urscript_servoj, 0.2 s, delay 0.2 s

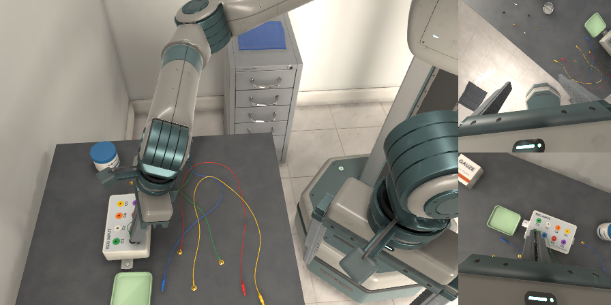R joints 71 36 -70 74 54 -86 71, 790 -356 60, 28 -20 -94, -59 -81 -1, 4. L joints 100 10 -89 64 97 -97 54, 719 35 268, 0 0 -100, 0 -100 0, 128. Torso joints 689. Camera 976 16 784, -50 -38 -78, -60 80 0
servoj([1.2392, 0.6360, -1.2304, 1.2938, 0.9426, -1.5012, 1.2410]) # right
rq_move(247) # right
servoj([1.7511, 0.1821, -1.5448, 1.1091, 1.7011, -1.7008, 0.9379]) # left
rq_move(0) # left
set_torso([0.689])

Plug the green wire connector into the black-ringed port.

servoj([1.2223, 0.6288, -1.2332, 1.2753, 0.9366, -1.4823, 1.2365]) # right
rq_move(255) # right
servoj([1.7500, 0.1787, -1.5454, 1.1003, 1.7007, -1.7012, 0.9327]) # left
